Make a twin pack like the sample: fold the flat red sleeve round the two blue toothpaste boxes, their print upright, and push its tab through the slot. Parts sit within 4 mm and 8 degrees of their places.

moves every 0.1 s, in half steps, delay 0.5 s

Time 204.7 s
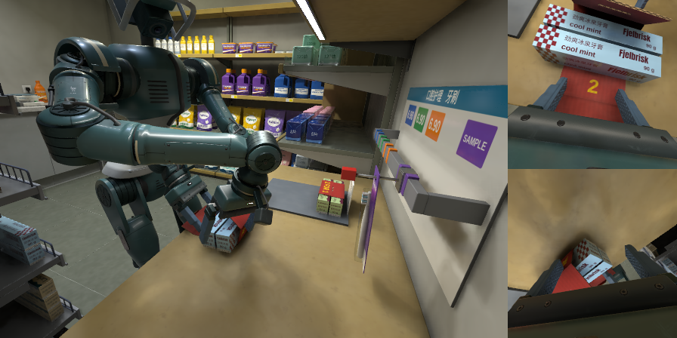C520 R485581357470594518421485441107e427524342 L471594389566572478467501406084e481549460

R521510491499500496500
R514504495502498506500
R496494501507498515500
R482486506507498520500
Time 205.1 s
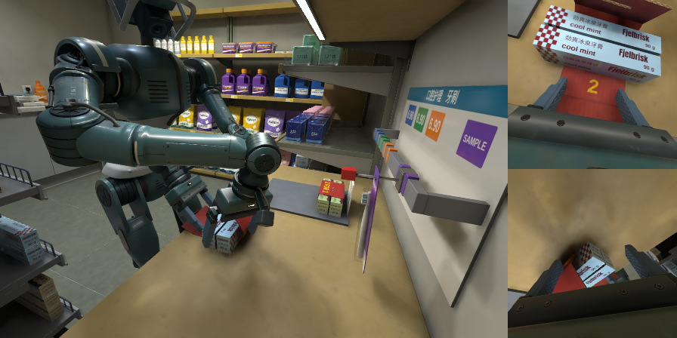C520 R488583356475596516419489442107e427525342 L471594389566572478467501406084e481549460

R478490507505498516500
R479498506
R481504505500500500500
R484508505497500492500
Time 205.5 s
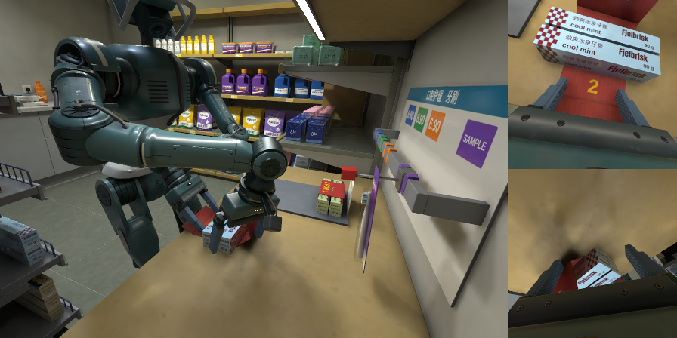C520 R490584355472594517420487441107e431525344 L471594389566572478467501406084e481549460

R484510505493500485500
R485512504492502483500
R490510503495500491500
hold
